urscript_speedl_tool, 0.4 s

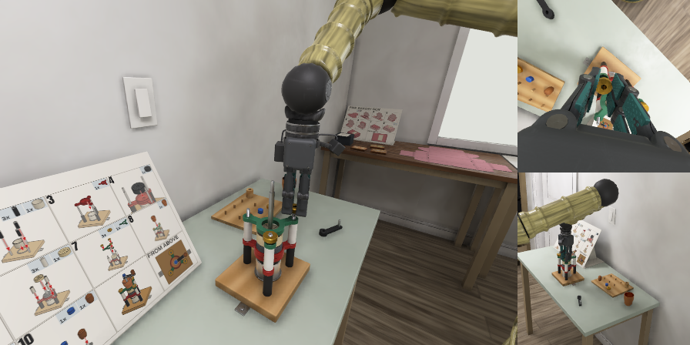R 85 237 451, 0 100 0, -23 0 -97, 23. Base. Camera 423, 1 35 94, 100 -3 0

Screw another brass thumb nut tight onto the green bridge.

speedl(in_tool([0.000, 0.000, 0.023, 0.00, 0.00, 0.00]), a=5)
rq_move(221)
set_base([0.000, 0.000, 0.000])
